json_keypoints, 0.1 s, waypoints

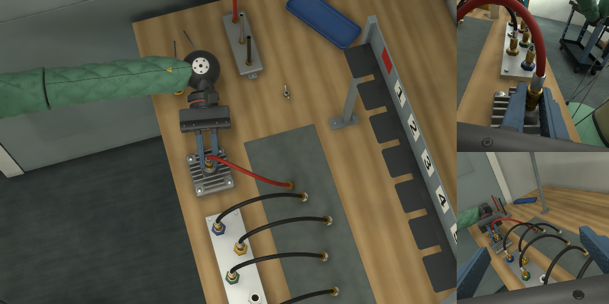R 580 3 1074, 43 87 -22, 89 -45 -3, 110. L 556 427 864, -4 -97 -25, -100 4 0, 17. Camera 580 -157 2430, 1 36 -93, 99 -12 -3
{"right": {"points": [528.5, -101.5, 1101.0, 522.5, 32.6, 1076.4, 638.4, -26.1, 1072.0]}, "left": {"points": [560.4, 542.5, 894.5, 537.5, 427.3, 864.0, 574.1, 425.9, 863.9]}}

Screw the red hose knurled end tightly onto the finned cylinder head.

{"right": {"points": [528.6, -101.3, 1100.7, 522.7, 32.9, 1076.3, 638.6, -25.8, 1071.9]}, "left": {"points": [558.2, 540.9, 893.5, 544.1, 425.5, 862.3, 564.1, 424.8, 862.2]}}
